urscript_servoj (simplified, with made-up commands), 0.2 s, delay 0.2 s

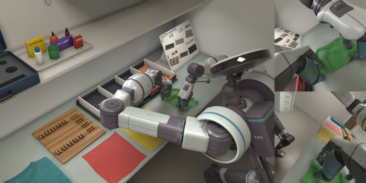R joints 93 68 -67 136 97 -60 -31, 466 -139 21, 0 2 -100, -3 100 2, 26, tips 21 20 153, 30 72 157, 6 61 155. L joints 122 28 -96 108 92 -47 -10, 621 -143 22, 0 -1 -100, -3 100 -1, 14, tips 21 -36 154, 30 -78 154, 6 -64 155. Torso joints 311. Base. Camera -142 965 1131, 53 -57 -63, -72 -69 2
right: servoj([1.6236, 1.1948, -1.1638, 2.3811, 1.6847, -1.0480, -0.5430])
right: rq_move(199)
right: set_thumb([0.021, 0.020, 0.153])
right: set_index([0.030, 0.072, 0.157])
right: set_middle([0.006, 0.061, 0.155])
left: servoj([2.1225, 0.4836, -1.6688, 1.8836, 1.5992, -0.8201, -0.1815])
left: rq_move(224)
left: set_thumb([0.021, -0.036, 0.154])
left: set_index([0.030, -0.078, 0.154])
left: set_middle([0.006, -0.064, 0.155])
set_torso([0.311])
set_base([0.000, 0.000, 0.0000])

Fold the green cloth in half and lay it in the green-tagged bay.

right: servoj([1.6223, 1.1932, -1.1689, 2.3781, 1.6746, -1.0543, -0.5446])
right: rq_move(255)
right: set_thumb([0.023, 0.044, 0.150])
right: set_index([0.029, 0.054, 0.150])
right: set_middle([0.006, 0.055, 0.152])
left: servoj([2.1144, 0.4846, -1.6688, 1.8809, 1.5973, -0.8101, -0.1874])
left: rq_move(255)
left: set_thumb([0.021, -0.049, 0.154])
left: set_middle([0.006, -0.065, 0.155])
set_base([0.000, 0.000, -0.0002])
